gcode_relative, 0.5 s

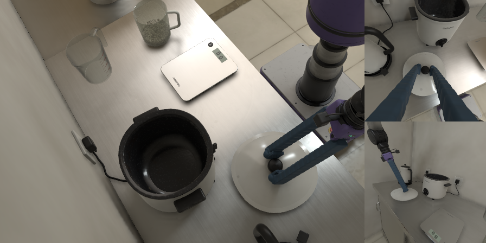R 353 -621 966, -19 -38 -91, -90 44 1, 42. Camera 556 -914 1979, -42 13 -90, 53 84 -12

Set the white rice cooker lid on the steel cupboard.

G91 G1 X0.2 Y0.2 Z-2.8 A0.0 B0.0 C0.0 S32.9
